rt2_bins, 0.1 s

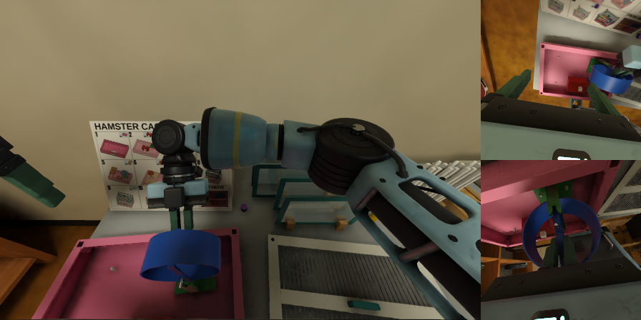R 327 119 927, -70 -6 -71, 9 -100 0, 11. L 331 329 1082, -2 1 -100, -1 -100 -1, 110. Base. Head 0 45. Camera 207 0 1280, 71 0 -71, 0 -100 0

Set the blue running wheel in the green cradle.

0 128 128 125 128 128 128 255 128 128 128 128 128 128 0 128 128 128 128 128
